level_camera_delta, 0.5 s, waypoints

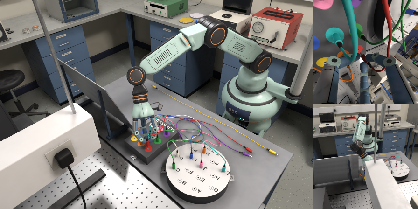R -66 673 611, 12 80 -59, 16 -60 -78, 14, tips 0 -23 146, 11 1 144, -10 0 143. Base. Camera 766, -3 63 78, 100 4 0

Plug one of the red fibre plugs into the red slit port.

R502506505497500497486i484499492m515498492 B500500500
